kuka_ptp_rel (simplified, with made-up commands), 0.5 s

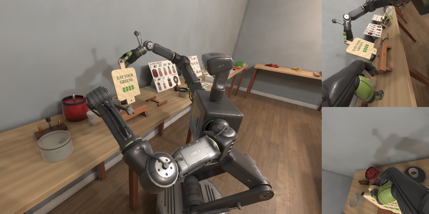R joints -31 125 55 83 125 -52 92, 568 -256 355, 35 87 -34, 77 -48 -42, 5, tips 14 35 124, 19 54 124, 5 56 124, -13 57 121, -27 53 108. L joints 93 43 -65 84 121 -75 -56, 513 114 172, 23 -25 -94, 13 96 -23, 50, tips 15 -14 124, 23 -79 126, 6 -79 125, -10 -40 66, -21 -39 60. Torso joints 224. Base. Camera 297 710 548, -1 -89 -45, -100 -4 8

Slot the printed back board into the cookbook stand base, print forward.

R: PTP_REL {A1 -5.38, A2 3.30, A3 1.90, A4 -0.30, A5 -2.44, A6 4.88, A7 2.36}
R: GRIP(0.0)
L: PTP_REL {A1 0.03, A2 0.04, A3 0.02, A4 0.09, A5 0.01, A6 0.00, A7 0.06}
L: GRIP(50.6)
